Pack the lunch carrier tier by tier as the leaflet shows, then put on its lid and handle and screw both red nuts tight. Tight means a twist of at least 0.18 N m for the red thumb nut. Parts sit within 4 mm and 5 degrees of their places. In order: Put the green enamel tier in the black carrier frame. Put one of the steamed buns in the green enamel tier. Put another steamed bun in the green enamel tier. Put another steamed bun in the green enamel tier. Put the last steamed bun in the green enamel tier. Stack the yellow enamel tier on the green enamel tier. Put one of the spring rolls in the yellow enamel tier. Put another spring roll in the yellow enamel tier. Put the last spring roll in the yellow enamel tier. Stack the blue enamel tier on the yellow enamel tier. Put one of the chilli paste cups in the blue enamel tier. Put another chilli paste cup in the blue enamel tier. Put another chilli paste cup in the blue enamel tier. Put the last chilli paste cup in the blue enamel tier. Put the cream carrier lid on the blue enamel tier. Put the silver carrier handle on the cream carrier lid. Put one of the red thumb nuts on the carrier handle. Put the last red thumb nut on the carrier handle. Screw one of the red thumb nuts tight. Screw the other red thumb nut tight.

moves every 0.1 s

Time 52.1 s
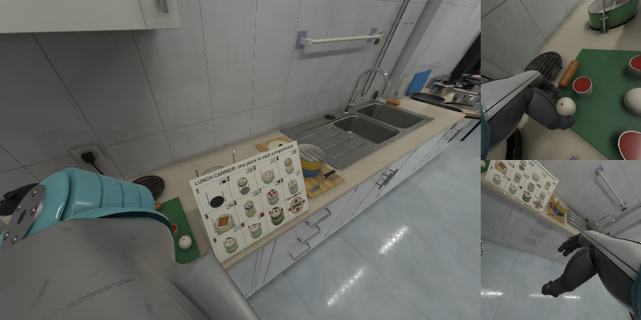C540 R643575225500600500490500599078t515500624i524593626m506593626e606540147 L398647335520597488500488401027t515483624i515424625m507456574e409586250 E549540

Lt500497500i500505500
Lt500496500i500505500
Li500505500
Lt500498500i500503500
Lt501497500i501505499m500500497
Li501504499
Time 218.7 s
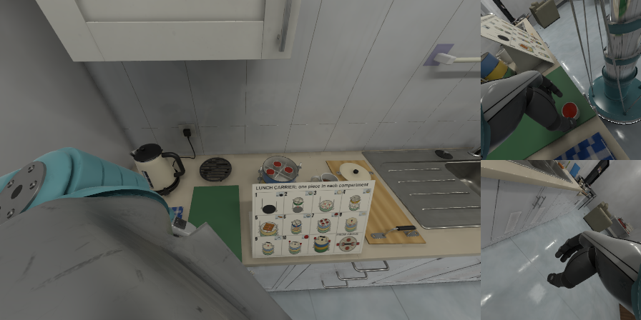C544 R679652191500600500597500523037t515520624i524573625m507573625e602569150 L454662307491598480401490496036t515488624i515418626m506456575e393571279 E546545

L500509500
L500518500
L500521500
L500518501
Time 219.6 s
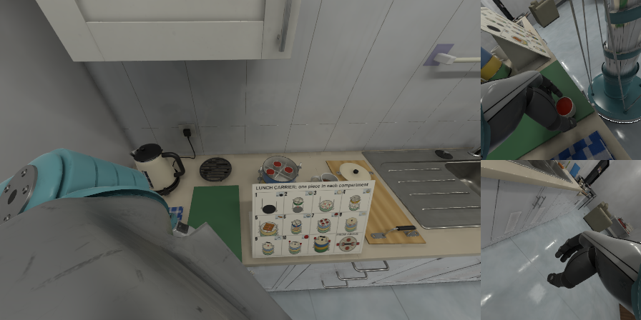C544 R679652191500600500597500523037t515520624i524573625m507573625e602569150 L454670307491597480401490496036t515488624i515418626m506456575e396577279 E546545

Lt500495500
Lt500496500i500505500
Lt500496500i500506500
hold
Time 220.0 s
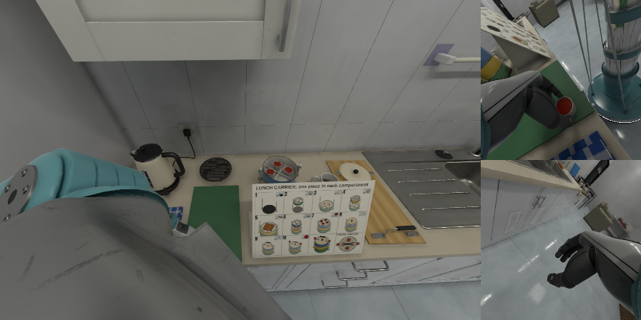C544 R679652191500600500597500523037t515520624i524573625m507573625e602569150 L454670307491597480401490496027t515483624i515425626m506456575e396577279 E546545

Lt500496500i500506500
Lt500496500i500506500
Lt500496500i500506500
Lt500498500i500504499m500500499
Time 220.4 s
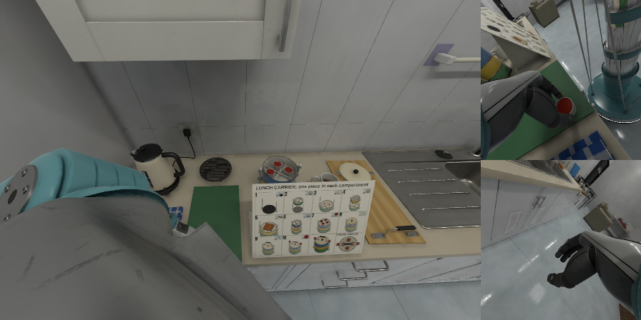C544 R679652191500600500597500523037t515520624i524573625m507573625e602569150 L454670307491597480401490496022t515480625i515429626m506456574e396577279 E546545

Lt500496499i500505498m500500497
Lt500493499i500507499
Lm500500497
Li501506499m500500497
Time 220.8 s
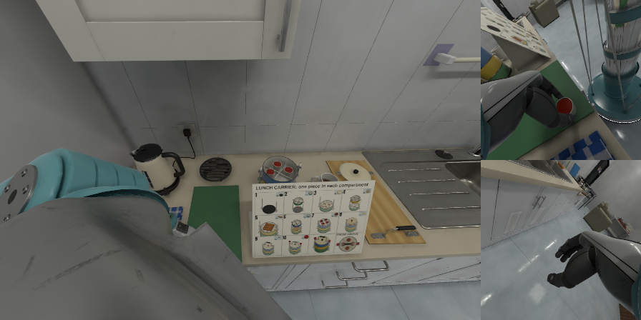C544 R679652191500600500597500523037t515520624i524573625m507573625e602569150 L454670307491597480401490496022t515480624i515430626m506456571e396577279 E546545

hold
Lt500494499m500500497
L502495502
L504484505
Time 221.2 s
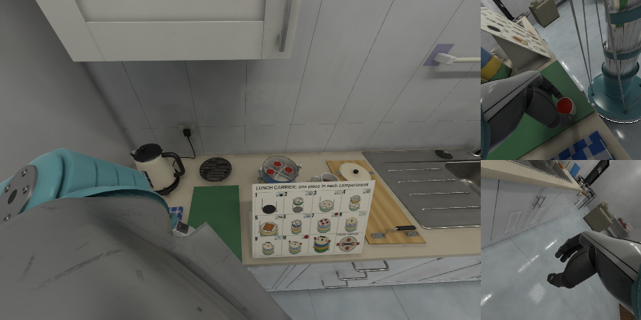C544 R679652191500600500597500523037t515520624i524573625m507573625e602569150 L454670307491597480401490496022t515480624i515430626m506456568e396576280 E546545

L511475513
L520472524
L528472533
L531473537
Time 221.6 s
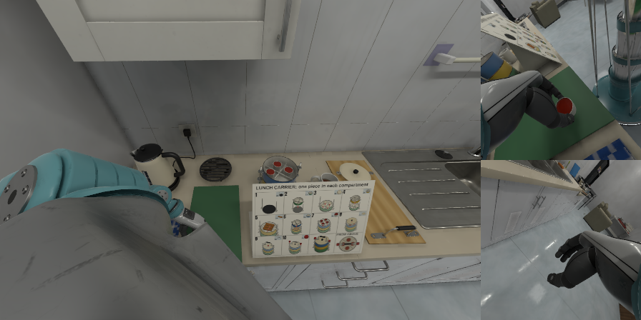C544 R679652191500600500597500523037t515520624i524573625m507573625e602569150 L462659316491597480401490496022t515480624i515430626m506456567e395574287 E546545

L532475538
L533476538
L533476539
L533475539
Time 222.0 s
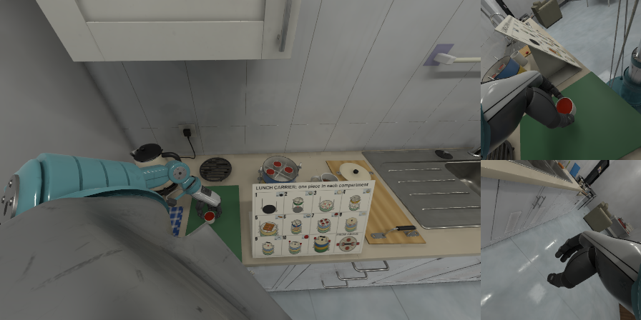C544 R679652191500600499597500523037t515520624i524573625m507573625e602569150 L476649331491597480401490497022t515480624i515430626m506456567e401577304 E546545

L533475539
L532476538
L533476538
L534476538
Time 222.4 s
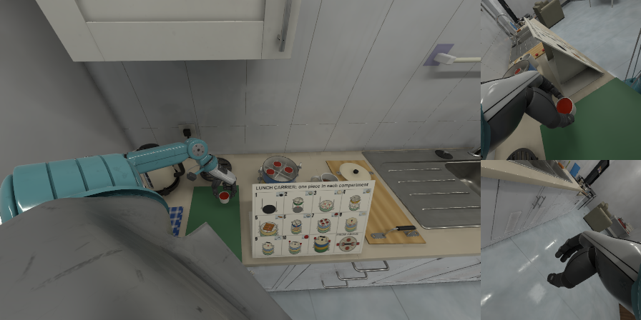C544 R679652191500600499597500523037t515520624i524573625m507573625e602569150 L489638347490597479401490497022t515480624i515430626m506456567e412577319 E546545

L536477537
L540479533
L545482529
L549485524
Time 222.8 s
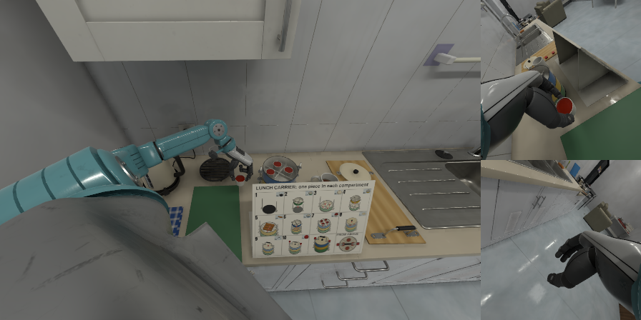C544 R679652191500600499597500523037t515520624i524573625m507573625e602569150 L506630361490597479401490497022t515480624i515430626m506456567e429581331 E546545

L552489519
L554492514
L555495510
L556497508
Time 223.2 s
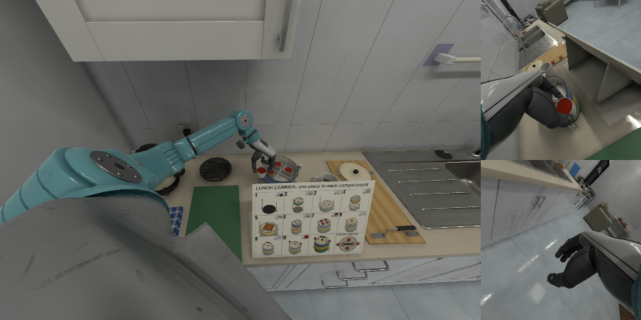C544 R679652191500600499597500523037t515520624i524573625m507573625e602569150 L528627367490597479401489497022t515480624i515430626m506456567e452584337 E546545

L553503507
L547511506
L535522504
L522531503
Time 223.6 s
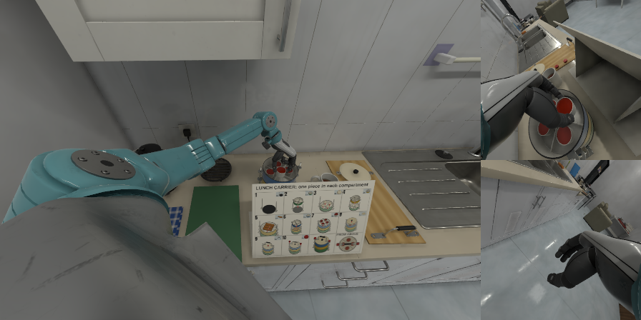C544 R679652191500600499597500523037t515520624i524573625m507573625e601569150 L547631369490597479401489497022t515480624i515430626m506456567e472583337 E546545

L510533502
L503529501
L501520500
L500510500
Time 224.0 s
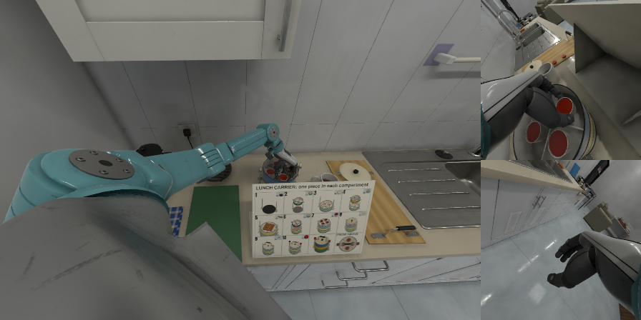C544 R679652191500600500597500523037t515520624i524573625m507573625e602569150 L550642369491597479401490497022t515480624i515430626m506456567e478584335 E546545

hold
hold
hold
L499502500
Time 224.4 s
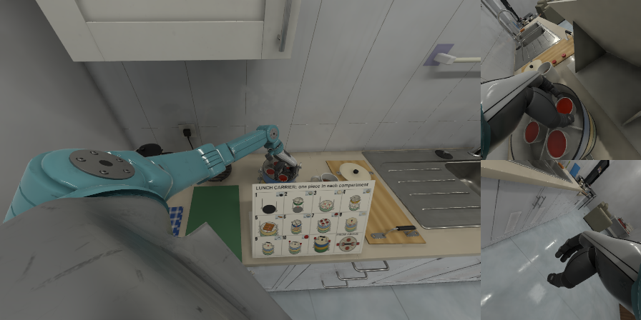C544 R679652191500600500597500523037t515520624i524573625m507573625e602569150 L550643370491597480401490496022t515480624i515430626m506456567e478584334 E546545

L499503500t501495499i500504499
L499503500t500498500i500502500
Lt500501500i500499500
Lt500502500i500499500
Lt500502500i500498500
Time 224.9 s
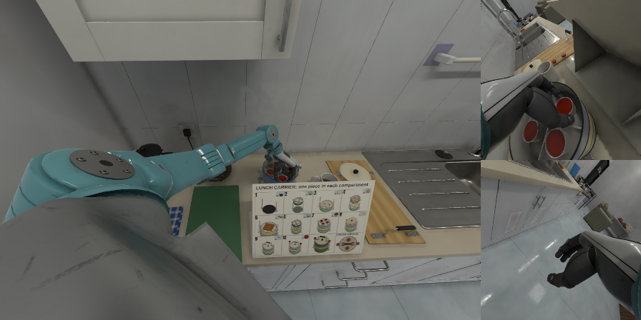C544 R679652191500600500597500523037t515520624i524573625m507573625e602569150 L549644370491597480401490496024t515481624i515428626m506456567e478585334 E546545

Lt500503500i500498500
Lt500504500i500494500m500500501
Lt500502500m500500504
Li500497500m500500505
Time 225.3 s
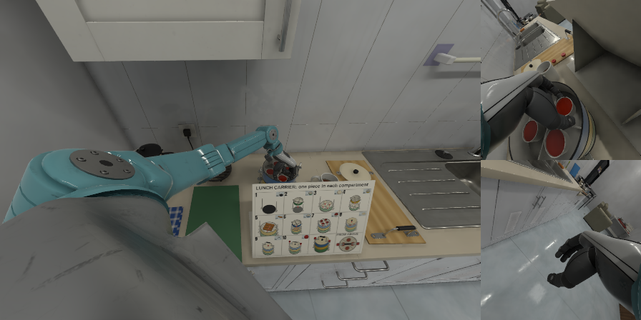C544 R679652191500600500597500523037t515520624i524573625m507573625e602569150 L549644370491597480401490496030t515485624i515423626m506456569e478585334 E546545

Lt500499500m500500505
L500498500
L500488500
L500476500
